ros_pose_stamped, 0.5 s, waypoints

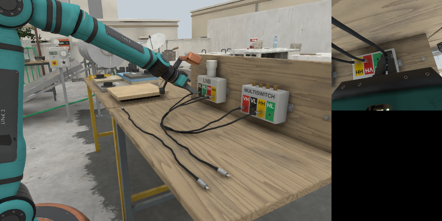R 729 435 85, 74 27 -61, -35 94 0, 7. Camera 524 -599 317, 6 95 -30, 100 -8 -3
pose: {position: {x: 0.7291, y: 0.4349, z: 0.0848}, orientation: {x: -0.159, y: 0.884, z: 0.076, w: 0.433}}
gripper: {position: 0.0065}

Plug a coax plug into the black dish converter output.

pose: {position: {x: 0.7278, y: 0.4343, z: 0.0851}, orientation: {x: -0.159, y: 0.885, z: 0.075, w: 0.431}}
gripper: {position: 0.0195}
